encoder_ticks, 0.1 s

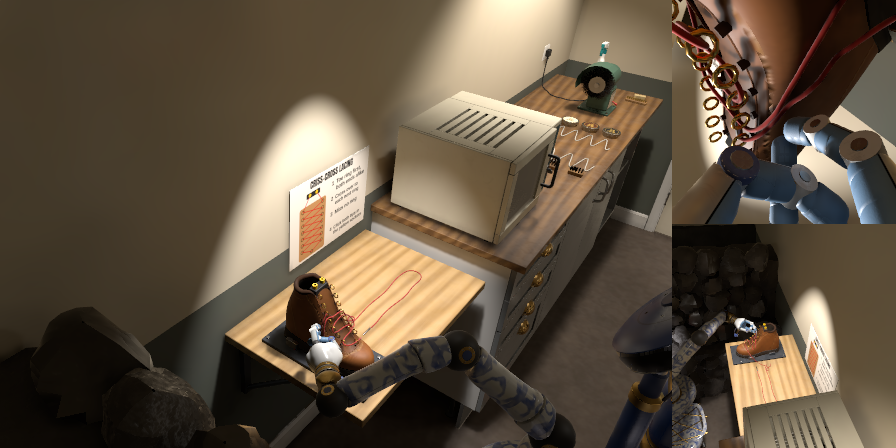R joints -8 47 44 73 -112 103 19, 676 102 941, 59 -80 -9, 80 60 0, 14, tips 0 27 99, 7 4 146, -8 4 147. Torso joints 256. Base. Camera 121 1125 2038, 38 -75 -54, -87 -48 5
1954,2578,2548,2874,771,3221,2263,14,0,27,99,7,4,146,-8,4,147,256,0,0,2048

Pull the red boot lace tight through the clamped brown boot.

1957,2575,2549,2879,773,3220,2265,13,0,27,101,7,4,146,-7,4,146,256,0,0,2048
